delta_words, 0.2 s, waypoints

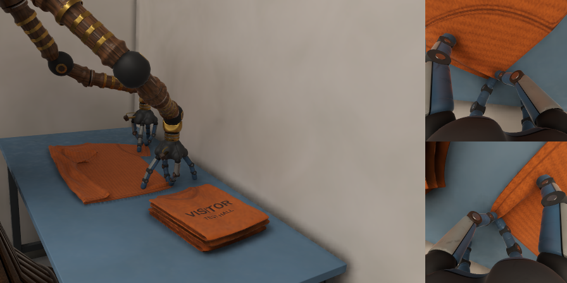R -125 670 1578, 0 100 1, -54 0 84, 0, tips 0 -10 179, 116 0 177, 0 9 178, -115 0 177. L -307 668 2058, 0 100 0, -100 0 5, 0, tips 0 9 179, 116 0 177, 1 -10 179, -116 0 177. Base. Camera 1489, 2 30 96, 100 -7 0

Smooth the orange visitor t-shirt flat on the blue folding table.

R left 1 up 5 near 1 tipaway 0t500530478i500500500m500460466r500500500 L left 2 up 9 near 1 tipaway 0t500469477i500500500m499542465r500500500 B500500500
